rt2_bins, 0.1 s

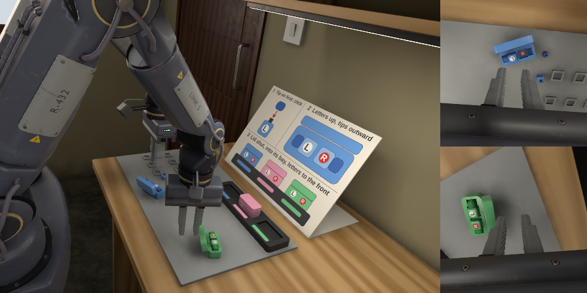R 398 -183 65, -1 0 -100, -94 35 0, 19. L 400 36 115, 0 0 -100, 0 100 0, 19. Base. Camera 131 -673 531, 49 76 -43, 87 -48 13

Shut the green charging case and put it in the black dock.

0 131 127 129 128 128 128 211 128 128 128 128 128 128 210 128 128 128
